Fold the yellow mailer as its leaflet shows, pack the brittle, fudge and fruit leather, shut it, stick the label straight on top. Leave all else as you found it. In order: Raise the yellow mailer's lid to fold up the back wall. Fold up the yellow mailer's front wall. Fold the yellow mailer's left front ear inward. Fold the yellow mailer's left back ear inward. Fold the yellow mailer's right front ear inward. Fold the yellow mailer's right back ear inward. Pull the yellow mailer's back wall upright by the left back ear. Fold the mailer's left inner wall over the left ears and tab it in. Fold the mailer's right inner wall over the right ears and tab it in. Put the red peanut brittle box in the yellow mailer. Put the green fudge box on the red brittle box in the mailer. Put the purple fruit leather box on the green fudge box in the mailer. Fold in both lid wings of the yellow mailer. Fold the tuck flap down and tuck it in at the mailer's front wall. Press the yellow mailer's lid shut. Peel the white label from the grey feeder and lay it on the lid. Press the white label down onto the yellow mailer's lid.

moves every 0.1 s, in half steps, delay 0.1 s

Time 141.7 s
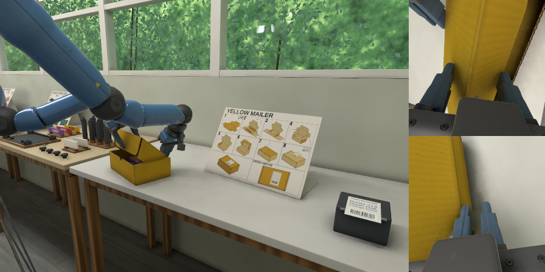C513 R457583517460582541575503566016e434518430 L427568505533590529432544441063e337537457

L491536494495500507500
L495530495492500509500
L496522497490500510500
L494516497490500512514
L489508492489500514500
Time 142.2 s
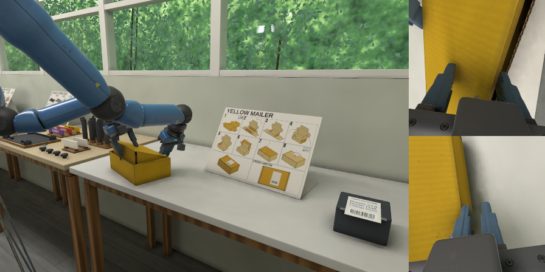C513 R457583517460582541575503566016e434518430 L425575503527593524430536439060e337537457

L481506484487498516518
L481508484485498517500
L488512490485500517500
L492514497487500516500
L494518497489500514500
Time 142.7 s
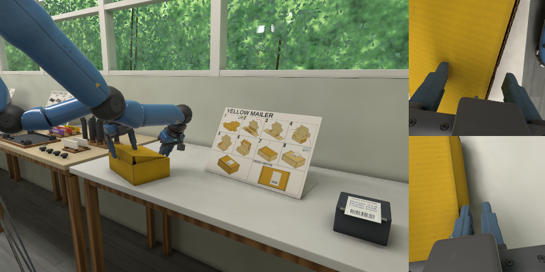C513 R457583517460582541575504566016e434518430 L421577500513599511426517435078e343535460

L496520497492500509500
L498520500495500505500
L498516500
L500510500
L500506500
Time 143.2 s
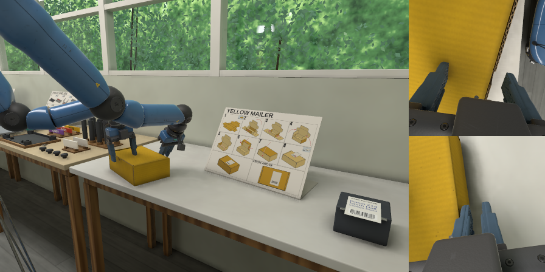C513 R457583517460582541575504566016e434518430 L421581500509599508425511434078e344534461

hold
hold
R518468489505500497522 L498464500
R535440478510498492500 L498430500
R532452467512494488500 L502444500
R520478459515492484500 L500480498
